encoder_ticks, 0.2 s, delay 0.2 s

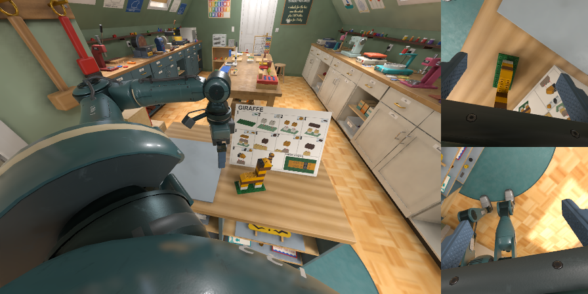R joints -24 133 30 118 -55 72 -137, 379 -263 316, 0 0 -100, 0 -100 0, 110. L joints 89 88 -81 132 95 -96 14, 306 345 240, 0 0 -100, 51 86 1, 110. Torso joints 457. Base. Head 50 41. Camera 83 65 572, 48 58 -66, 77 -64 0
1773,3565,2393,3389,1422,2867,487,110,3059,3054,1130,3555,3131,955,2204,110,457,0,0,2048,2622,2518

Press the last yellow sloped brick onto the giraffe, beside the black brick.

done
